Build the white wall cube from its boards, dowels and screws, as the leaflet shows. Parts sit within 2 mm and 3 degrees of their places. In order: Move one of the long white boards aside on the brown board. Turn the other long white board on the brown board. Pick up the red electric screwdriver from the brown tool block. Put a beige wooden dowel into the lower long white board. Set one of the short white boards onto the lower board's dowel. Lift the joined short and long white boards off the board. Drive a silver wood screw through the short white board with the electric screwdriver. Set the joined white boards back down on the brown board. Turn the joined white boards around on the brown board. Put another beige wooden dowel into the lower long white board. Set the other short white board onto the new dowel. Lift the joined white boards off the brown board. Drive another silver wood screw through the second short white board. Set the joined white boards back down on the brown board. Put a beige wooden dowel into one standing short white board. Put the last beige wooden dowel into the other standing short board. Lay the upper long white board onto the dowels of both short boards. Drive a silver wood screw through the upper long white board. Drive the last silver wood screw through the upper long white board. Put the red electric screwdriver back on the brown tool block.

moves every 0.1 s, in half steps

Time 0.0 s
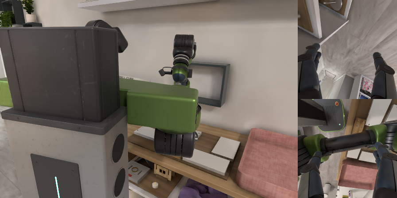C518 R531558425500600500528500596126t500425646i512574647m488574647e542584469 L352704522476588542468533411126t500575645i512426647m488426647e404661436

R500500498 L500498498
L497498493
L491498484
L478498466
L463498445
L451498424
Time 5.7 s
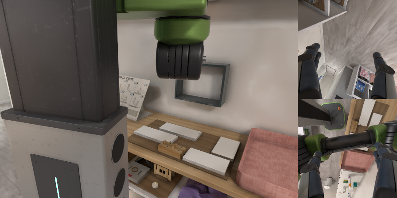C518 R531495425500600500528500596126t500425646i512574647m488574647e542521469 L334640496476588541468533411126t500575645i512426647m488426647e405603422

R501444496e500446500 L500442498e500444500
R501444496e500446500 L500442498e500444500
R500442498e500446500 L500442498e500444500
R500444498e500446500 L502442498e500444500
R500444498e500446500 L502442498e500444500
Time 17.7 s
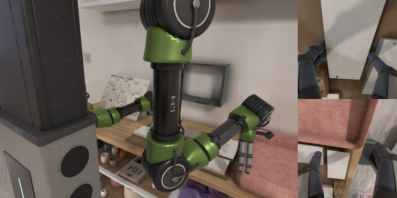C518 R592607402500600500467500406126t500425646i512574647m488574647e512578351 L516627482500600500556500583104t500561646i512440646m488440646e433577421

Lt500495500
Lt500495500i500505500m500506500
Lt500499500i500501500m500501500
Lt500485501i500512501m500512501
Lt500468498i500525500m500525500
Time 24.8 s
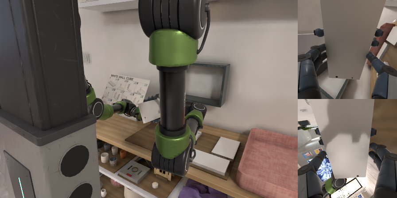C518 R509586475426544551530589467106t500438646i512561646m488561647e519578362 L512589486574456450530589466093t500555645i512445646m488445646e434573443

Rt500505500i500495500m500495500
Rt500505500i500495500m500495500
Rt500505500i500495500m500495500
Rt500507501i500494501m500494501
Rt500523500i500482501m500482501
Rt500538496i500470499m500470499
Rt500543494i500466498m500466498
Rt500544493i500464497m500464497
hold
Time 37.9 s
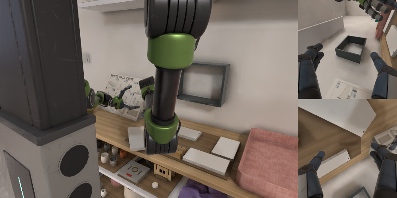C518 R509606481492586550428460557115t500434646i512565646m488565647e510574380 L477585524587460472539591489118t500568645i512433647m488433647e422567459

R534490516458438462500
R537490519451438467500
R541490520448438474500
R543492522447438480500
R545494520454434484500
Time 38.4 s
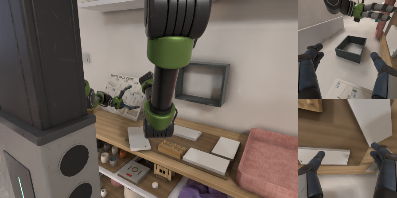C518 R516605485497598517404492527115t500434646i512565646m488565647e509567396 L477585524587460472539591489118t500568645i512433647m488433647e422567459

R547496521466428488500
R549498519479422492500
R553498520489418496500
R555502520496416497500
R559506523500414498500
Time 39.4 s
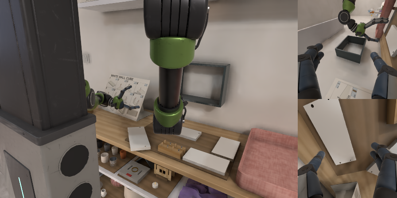C518 R540609495500600499433499426115t500434646i512565646m488565647e519566398 L477585524587460472539591489118t500568645i512433647m488433647e422567459

R562524525502462500500
R538514515
R519506505
hold
hold
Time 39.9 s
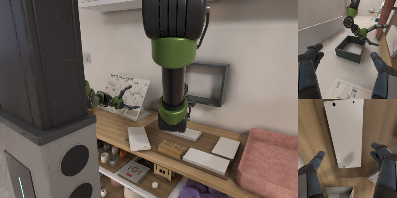C518 R548612499500600499446499416115t500434646i512565646m488565647e523565399 L477585524587460472539591489118t500568645i512433647m488433647e422567459

hold
hold
R501510496
R501524496
R501544494
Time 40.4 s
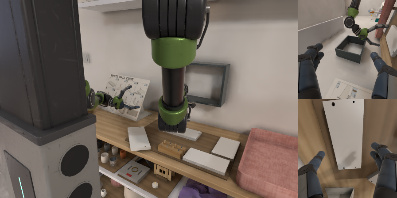C518 R548614498500600499446499416115t500434646i512565646m488565647e523565399 L477585524587460472539591489118t500568645i512433647m488433647e422567459

R501558494502500498500
R501564494
R501560496
R500546498
R500530498
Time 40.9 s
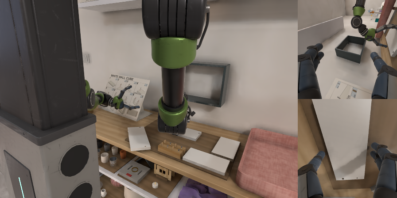C518 R549626498500600500446500416115t500434646i512565646m488565647e523566398 L477585524587460472539591489118t500568645i512433647m488433647e422567459

R500516498
hold
hold
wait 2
Rt500505500i500494500m500495500
hold
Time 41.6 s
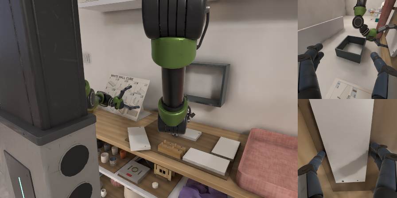C518 R549627498501600500446500416112t500435646i512564646m488564647e523566398 L477585524587460472539591489118t500568645i512433647m488433647e422567459

Rt500505500i500494500m500495500
Rt500505500i500494500m500495500
Rt500505500i500494500m500495500
Rt500505500i500494500m500495500
Rt500499500i500499500m500495500
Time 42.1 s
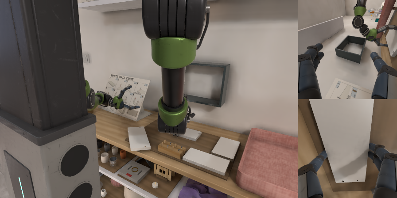C518 R549627498501600500446500416097t500442645i512556646m488557646e523566398 L477585524587460472539591489118t500568645i512433647m488433647e422567459

Rt500501500i500498500m500499500
Rt500517501i500486501m500488501
Rt500534498i500474500m500477500
Rt500545494i500465498m500467498
Rm500466498
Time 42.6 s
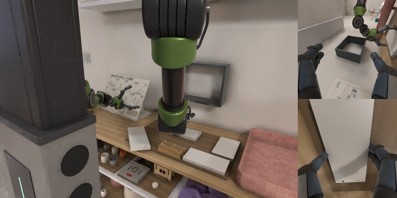C518 R549627498500600500446500416093t500445645i512555646m488555646e523566398 L477585524587460472539591489118t500568645i512433647m488433647e422567459

R501492496t500544493i500462497m500464497
R501484496t500543493
R500468498
R500454498
R500446498
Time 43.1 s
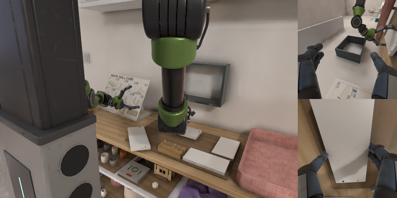C518 R549624498501600500446501416093t500445645i512555646m488555646e523566398 L477585524587460472539591489118t500568645i512433647m488433647e422567459

R500450498
R501462496
hold
hold
R500494498
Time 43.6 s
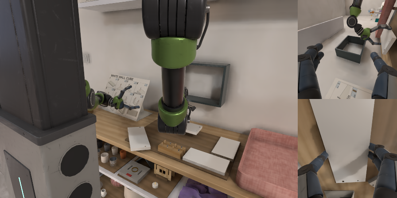C518 R549617498501600500446501416093t500445645i512555646m488555646e523566398 L477585524587460472539591489118t500568645i512433647m488433647e422567459

hold
hold
R499496496500510500500
R499494492500522500500
R501492486500542500500
R501488482502560500500
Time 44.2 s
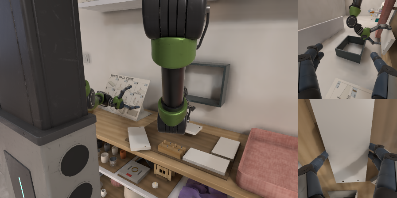C518 R549617497500600500438500422093t500445645i512555646m488555646e522566398 L477585524587460472539591489118t500568645i512433647m488433647e422567459

R500486478502576500500
R496482477500584500500
R494478477500588500500
R492474476500590500500
R490472474500590500500
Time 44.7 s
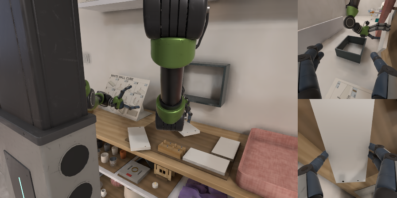C518 R548614493500600501406500467093t500445645i512555646m488555646e520564401 L477585524587460472539591489118t500568645i512433647m488433647e422567459

R488470474500590500500
R487466473502588500500
R487466473504588501500
R483462472516582503500
R481462472528576503500
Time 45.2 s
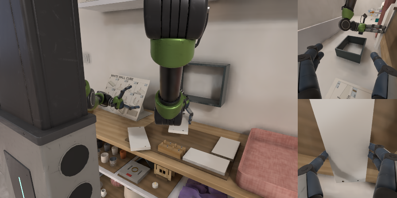C518 R545608489501600504404499527093t500445645i512555646m488555646e519562405 L477585524587460472539591489118t500568645i512433647m488433647e422567458

R479464470544566504500
R479464470556560506500
R479464468563556509500
R479464470564556516500
R481466472563558523500
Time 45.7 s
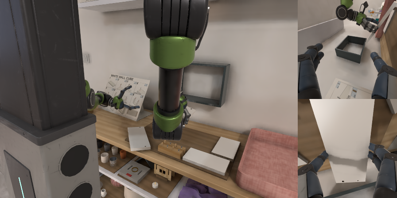C518 R541601484505592539424478561093t500445645i512555646m488555646e517570391 L477585524587460472539591489118t500568645i512433647m488433647e422567458

R482468474558560529500
R482472478552562536500
R483474479548564541500
R483476481541564546500
R487478483536564551500
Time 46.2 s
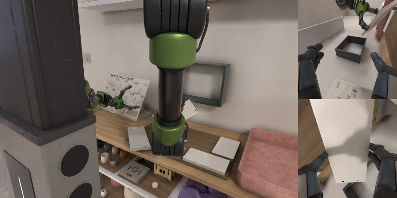C518 R537595481508574567464440571093t500445645i512555646m488555646e517575376 L477585524587460472539591489118t500568645i512433647m488433647e422567459

R486480485529564554500
R488482488524566557500
R488482488518566560500
R488484488511564561500
R488482488507564562500
